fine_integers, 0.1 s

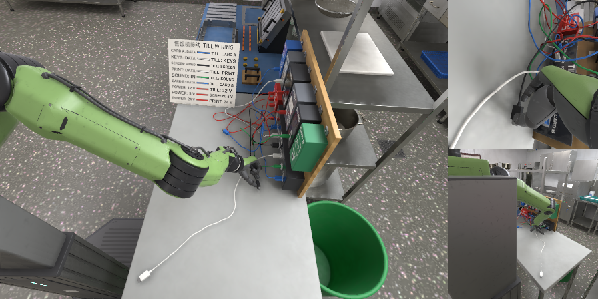R 187 -686 843, -37 -55 -75, 91 -37 -18, 16, tips 15 25 125, 15 68 126, 6 44 74, -10 40 66. Base. Camera -265 -544 1628, 61 -2 -79, 0 -100 2
18694,-68591,84336,22096,15921,-9715,1612,1492,2491,12454,1530,6828,12559,634,4378,7435,-995,4006,6578,0,0,0

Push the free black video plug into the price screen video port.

18398,-69666,85218,22048,15836,-9737,1657,1503,2474,12456,1547,6885,12560,629,4452,7518,-995,4007,6570,-1,0,1
